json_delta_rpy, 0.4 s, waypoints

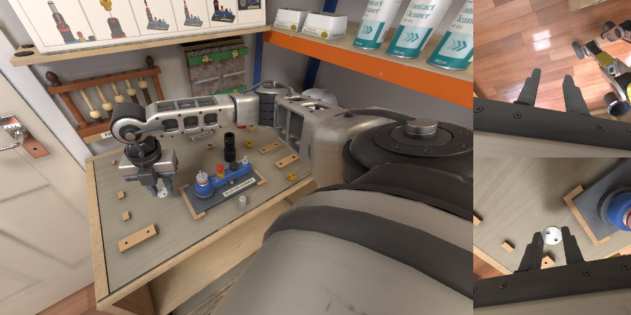R 434 -154 70, 0 0 -100, -65 -76 0, 29. L 310 309 239, 0 0 -100, -71 -70 0, 35. Base. Head -49 44. Camera 94 -62 472, 47 -54 -69, -75 -66 0

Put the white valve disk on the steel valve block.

{"right": {"position": {"x": -42.5, "y": -59.7, "z": 61.3}, "rotation": {"roll": -0.2, "pitch": 0.4, "yaw": -5.8}, "grip": 0.22}, "left": {"position": {"x": 0.2, "y": -0.2, "z": 0.0}}}
